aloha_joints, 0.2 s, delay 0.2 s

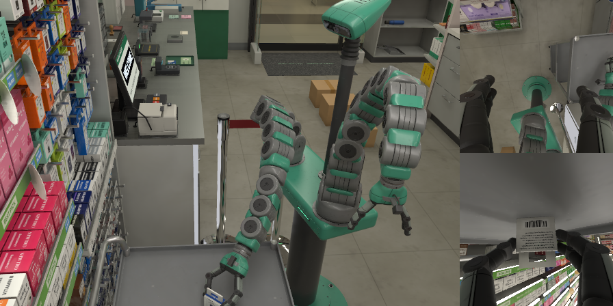R joints -16 19 -31 14 -44 6 1, 634 444 853, 70 45 -56, -54 84 0, 57, tips 0 -37 145, 12 37 146, -12 37 146. L joints 50 2 10 19 -20 33 101, 229 614 1161, 0 0 -100, 91 -41 0, 126, tips 0 75 145, 12 -74 147, -12 -74 147. Camera 973 1316 1953, -33 -79 -52, -93 37 3
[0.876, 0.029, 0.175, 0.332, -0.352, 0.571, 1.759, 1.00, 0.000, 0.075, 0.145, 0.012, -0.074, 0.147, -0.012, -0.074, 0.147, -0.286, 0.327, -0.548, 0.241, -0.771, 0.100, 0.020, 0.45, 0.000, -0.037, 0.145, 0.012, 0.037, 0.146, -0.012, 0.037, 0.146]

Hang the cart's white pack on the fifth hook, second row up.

[0.876, 0.029, 0.175, 0.332, -0.352, 0.571, 1.760, 1.00, 0.000, 0.075, 0.145, 0.012, -0.074, 0.147, -0.012, -0.074, 0.147, -0.402, 0.300, -0.470, 0.276, -0.733, 0.077, -0.055, 0.34, 0.000, -0.028, 0.144, 0.012, 0.029, 0.145, -0.012, 0.029, 0.145]
